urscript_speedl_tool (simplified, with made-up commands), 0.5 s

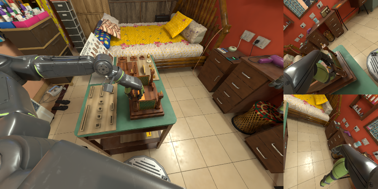R 425 236 193, 0 100 0, 55 0 84, 96, tips 15 -12 123, 21 106 124, 4 106 125, -13 107 122, -28 104 102. L -35 406 320, 2 100 0, -99 1 -12, 20, tips 15 -28 124, 23 -63 125, 5 -63 125, -10 -43 56, -22 -42 51. Base. Head 18 50. Camera 1354, 0 77 64, 100 0 0

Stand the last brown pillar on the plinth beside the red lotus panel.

right: speedl(in_tool([0.000, 0.000, 0.000, 0.00, 0.00, 0.00]), a=5)
right: rq_move(0)
right: set_thumb([0.000, 0.000, 0.000])
right: set_index([0.000, 0.000, 0.000])
right: set_middle([0.000, 0.000, 0.000])
right: set_ring([0.000, 0.000, 0.000])
right: set_little([0.000, 0.000, 0.000])
left: speedl(in_tool([0.000, 0.000, 0.000, 0.00, 0.00, 0.00]), a=5)
left: rq_move(190)
left: set_thumb([-0.005, 0.061, 0.020])
left: set_index([0.003, -0.034, 0.010])
left: set_middle([0.000, -0.030, 0.009])
left: set_ring([0.000, 0.000, 0.000])
left: set_little([0.000, 0.000, 0.000])
set_base([0.000, 0.000, 0.000])
set_head([0.00, 0.00])
